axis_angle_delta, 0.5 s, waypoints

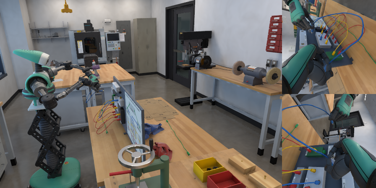R 515 -210 305, 62 0 -79, 21 97 16, 0, tips 18 38 107, 19 52 108, 7 45 65, -10 43 58, -22 41 53. L 525 20 286, 57 0 -82, 2 100 1, 0, tips 17 -39 106, 19 -52 108, 6 -45 65, -10 -43 57, -22 -41 52. Base. Camera 363 -2058 854, 27 91 -31, 95 -30 -4

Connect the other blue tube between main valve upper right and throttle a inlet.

right position: 2.0 -8.0 -1.5; rotation: 0.08 -0.04 1.00 5.6; thumb: 0.0 0.5 -0.2; index: 0.0 -0.4 -0.2; middle: 0.0 0.0 -0.1; ring: 0.0 0.0 -0.1; little: 0.0 0.0 0.0
left position: 1.4 -10.8 3.3; rotation: -0.45 -0.89 -0.07 0.2; thumb: 0.1 -0.6 -0.3; index: 0.1 0.6 -0.3; middle: 0.0 0.0 -0.1; ring: -0.1 0.0 -0.1; little: 0.0 -0.1 -0.1
base: 0.0 0.0 0.0
